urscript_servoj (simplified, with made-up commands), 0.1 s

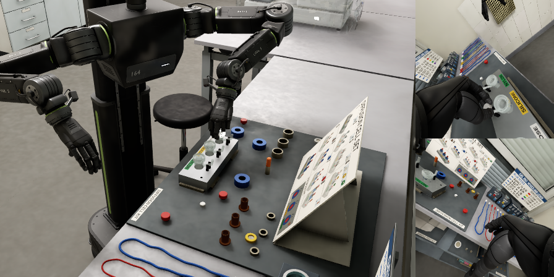R joints 120 112 -115 135 78 -64 12, 362 -371 980, 0 0 -100, 97 26 0, 81, tips 13 -10 103, 18 89 104, 3 90 105, -11 90 102, -24 88 86. L joints 101 44 -116 130 57 -40 44, 405 47 919, 0 0 -100, -55 84 0, 7, tips 13 -29 104, 20 -46 105, 5 -51 106, -8 -34 48, -18 -34 44. Torso joints 705. Base. Camera 1211 -694 1602, -63 55 -54, 65 76 3
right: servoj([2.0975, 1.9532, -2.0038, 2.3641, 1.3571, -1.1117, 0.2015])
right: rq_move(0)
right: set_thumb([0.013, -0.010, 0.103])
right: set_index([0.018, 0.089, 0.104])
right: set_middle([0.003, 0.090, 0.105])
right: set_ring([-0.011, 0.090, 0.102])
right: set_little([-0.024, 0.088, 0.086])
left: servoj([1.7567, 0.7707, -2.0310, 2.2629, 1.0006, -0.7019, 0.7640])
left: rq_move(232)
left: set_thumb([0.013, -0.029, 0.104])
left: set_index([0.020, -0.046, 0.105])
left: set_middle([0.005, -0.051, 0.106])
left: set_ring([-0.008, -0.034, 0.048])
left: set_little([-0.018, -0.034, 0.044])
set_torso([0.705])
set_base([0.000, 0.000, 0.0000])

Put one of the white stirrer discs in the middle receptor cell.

right: servoj([2.0972, 1.9539, -2.0043, 2.3647, 1.3567, -1.1109, 0.2015])
left: servoj([1.7110, 0.7266, -2.0071, 2.2812, 0.9258, -0.7351, 0.8463])
left: rq_move(255)
left: set_thumb([0.014, -0.040, 0.100])
left: set_index([0.019, -0.041, 0.103])
left: set_middle([0.005, -0.044, 0.103])
left: set_ring([-0.009, -0.035, 0.048])
left: set_little([-0.018, -0.034, 0.043])
set_base([0.000, 0.000, -0.0001])
